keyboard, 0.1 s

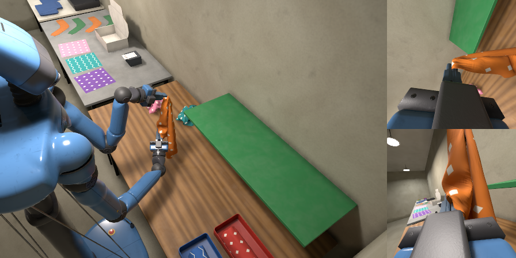R -162 1065 1032, -2 -43 90, 100 0 2, 6. L -131 855 1058, 74 43 52, -35 90 -25, 2. Base. Camera 1348, 1 72 70, 100 -2 0

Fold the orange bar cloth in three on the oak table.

R> x6 L> x2
